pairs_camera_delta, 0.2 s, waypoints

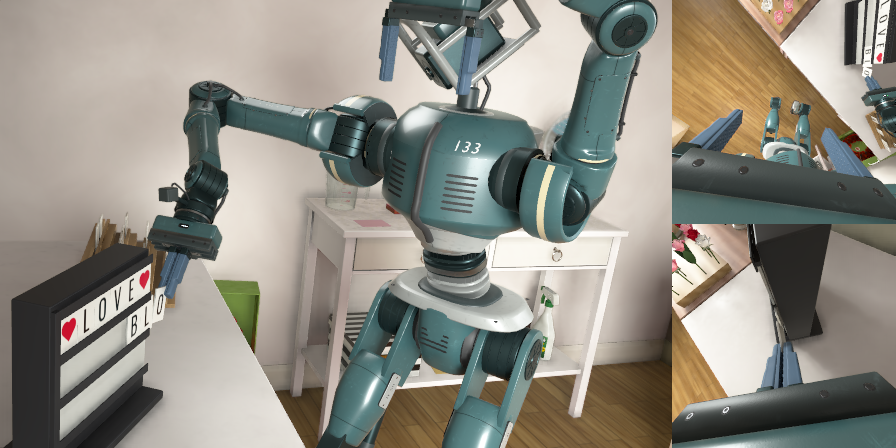R -278 107 1243, -24 87 -42, -97 -17 20, 2. L 118 -194 1011, -11 95 28, -79 -25 56, 110. Base. Camera 637, 11 -95 -28

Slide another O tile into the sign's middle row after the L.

R: position x=-1 y=+1 z=-5 rotation rx=-0.1 ry=+0.0 rz=+0.0 grip=-2 | L: position x=+0 y=+0 z=+0 | base forward=+0 left=+0 turn_left=+0.0
